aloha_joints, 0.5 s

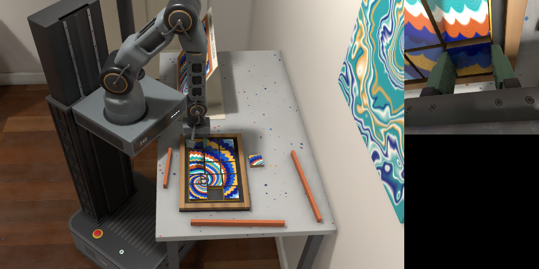R joints -29 35 144 -12 1 93, 279 120 861, 0 0 -100, -79 -62 0, 50. Torso joints 587. Base. Camera 929 -745 2007, -41 57 -71, 80 60 1
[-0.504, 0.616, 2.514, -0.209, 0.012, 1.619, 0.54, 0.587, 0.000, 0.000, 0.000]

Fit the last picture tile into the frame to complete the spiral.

[-0.504, 0.616, 2.514, -0.208, 0.012, 1.620, 0.70, 0.587, 0.000, 0.000, 0.000]
